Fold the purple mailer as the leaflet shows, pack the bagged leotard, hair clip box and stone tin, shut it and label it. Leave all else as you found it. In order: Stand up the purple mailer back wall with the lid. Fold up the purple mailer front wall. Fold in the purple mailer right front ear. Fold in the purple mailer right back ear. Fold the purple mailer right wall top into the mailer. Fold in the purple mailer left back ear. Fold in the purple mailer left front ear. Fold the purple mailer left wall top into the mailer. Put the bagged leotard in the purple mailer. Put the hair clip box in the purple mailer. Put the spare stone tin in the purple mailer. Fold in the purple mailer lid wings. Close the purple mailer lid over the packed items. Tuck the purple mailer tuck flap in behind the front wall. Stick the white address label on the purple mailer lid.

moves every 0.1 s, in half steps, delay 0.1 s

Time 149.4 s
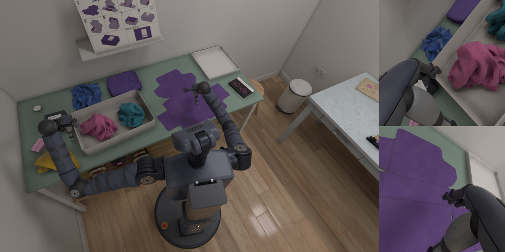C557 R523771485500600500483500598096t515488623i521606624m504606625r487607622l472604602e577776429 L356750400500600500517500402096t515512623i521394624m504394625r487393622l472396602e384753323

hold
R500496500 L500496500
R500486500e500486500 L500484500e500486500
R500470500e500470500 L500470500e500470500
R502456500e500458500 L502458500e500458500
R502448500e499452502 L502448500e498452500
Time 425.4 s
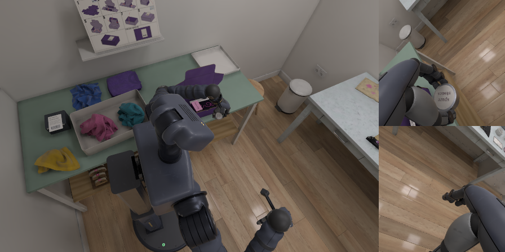C557 R608741294484599494593517533096t515485622i521606624m504610624r488609620l472607600e559741238 L561741428483598494407482468043t515484624i524426626m506426625r490457556l478458551e482727453

B573500500
B573500500
B573500500
B573500500
B572500500
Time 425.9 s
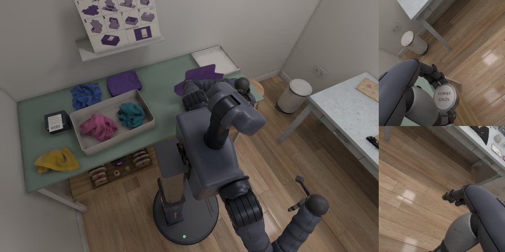C557 R646741308484599494593517533096t515485622i521606624m504610624r488609620l472607600e597741252 L599741442483598494407482468043t515484624i524426626m506426625r490457556l478458551e520727466

B569500499
B567500499
B564500500
B561500500
B557500500
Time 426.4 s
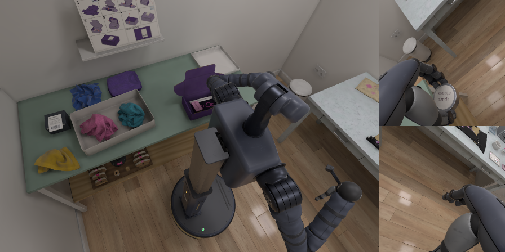C557 R680741320484598494593517533096t515485622i521606624m504610624r488609620l472607600e631741264 L633741454483598494407482468043t515484624i524426626m506426625r490457556l478458551e554727478

B553500500
B549500500
B544500500
B539500500
B534500500
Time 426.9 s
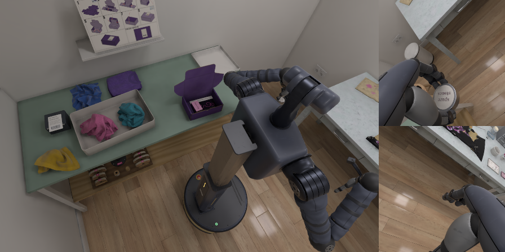C557 R706741329484598494593517533096t515485622i521606624m504610624r488609620l472607600e655741272 L659741463483598494407482468043t515484624i524426626m506426625r490457556l478458551e578727487

B528500500
B522500500
B516500500
B511500500
hold
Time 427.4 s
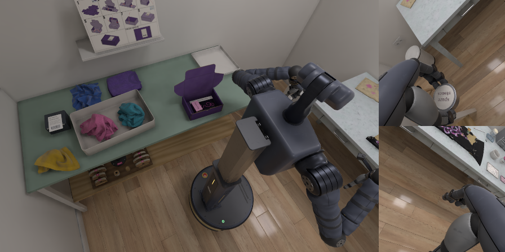C557 R715741332484598494593517533096t515485622i521606624m504610624r488609620l472607600e665741276 L668741466483598494407482468043t515484624i524426626m506426625r490457556l478458551e589727490

B501500503
B499500508
B500500515
B500500522
B500500529
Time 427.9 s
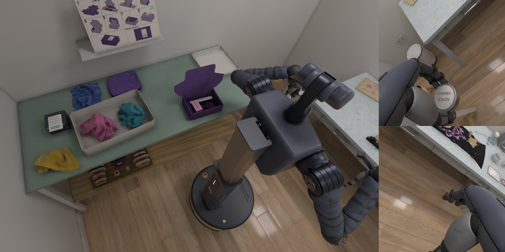C557 R716741336484599493591517537096t515485622i521606624m504610624r488609620l472607600e669741279 L664741469483598493408482464043t515484624i524426626m506426625r490457556l478458551e584727490

R500500502 B500500535
B500500541
L496498501 B500500546
R500500502 B500500551
B500500556
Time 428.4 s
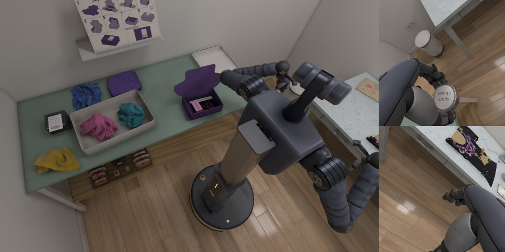C557 R719741357485599491584517551096t515485622i521606624m504610624r488609620l472607600e682741292 L646741479485598491415482450043t515484624i524426626m506426625r490457556l478458551e564727487

B500500561
B500500566
L498500500 B500500570
R498500500 L498500500500498500500 B500500573
B500500576
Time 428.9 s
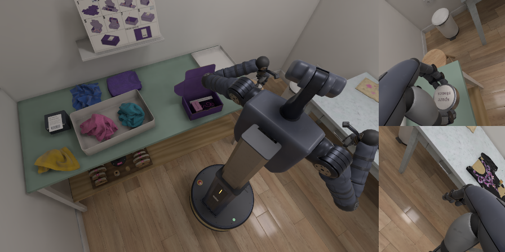C557 R717741389488598488569517570096t515485622i521606624m504610624r488609620l472607600e697741317 L616741489487598487431482430043t515484624i524426626m506426625r490457556l478458551e534727476

B500500579
B500500581
B500500583
B500500584
B500500585
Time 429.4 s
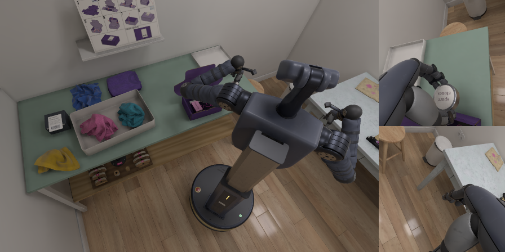C557 R704741425492598484544517588096t515485622i521606624m504610624r488609620l472607600e707741350 L577741489492598484456482412043t515484624i524426626m506426625r490457556l478458551e503727452

B500500586
B500500586
B500500584
B500500582
B500500581
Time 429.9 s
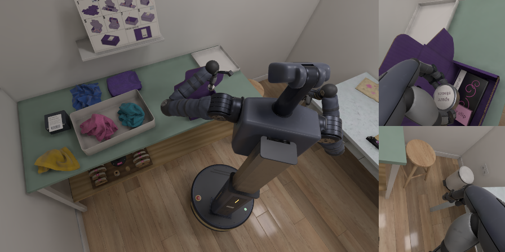C557 R679741457498598483514517597096t515485622i521606624m504610624r488609620l472607600e706741387 L539741478498598482486482403043t515484624i524426626m506426625r490457556l478458551e480727419

B500500579
B500500576
B500500572
B500500568
B500500564
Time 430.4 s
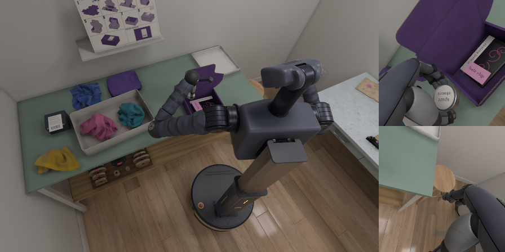C557 R647741478503598483484517597096t515485622i521606624m504610624r488609620l472607600e695741417 L507741456503598482516482403043t515484624i524426626m506426625r490457556l478458551e469727385

B500500560
B500500555
B500500549
B500500544
R502500500 L502500501 B500500538
